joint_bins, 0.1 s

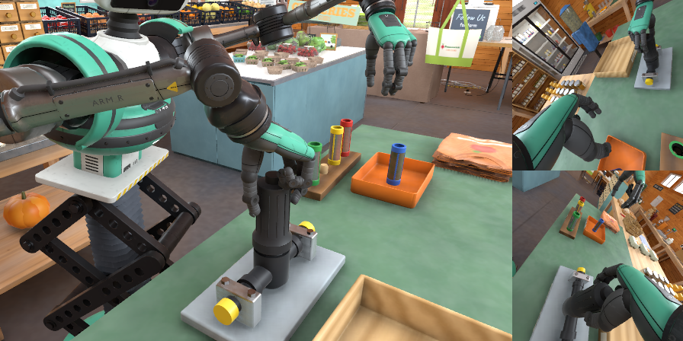R joints -2 95 24 117 115 -65 -26, 444 -289 167, 0 0 -100, 61 79 0, 53, tips 15 13 124, 24 81 125, 6 80 126, -10 40 66, -21 40 59. L joints 115 31 -82 72 109 -74 -18, 593 49 269, 1 0 -100, -46 89 -1, 56, tips 15 -11 124, 23 -82 126, 6 -82 126, -10 -40 66, -21 -39 59. Torso joints 204. Base. Camera 534 -776 441, -21 88 -42, 97 23 0

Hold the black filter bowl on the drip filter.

108 146 137 111 157 115 76 139 128 128 128 128 128 128 128 128 128 128 128 128 128 128 128 128 128 128 128 128 128 128 149 128 128 128 128 128 128 128 128 128 128 128 128 128 128 128 128 128 128 128
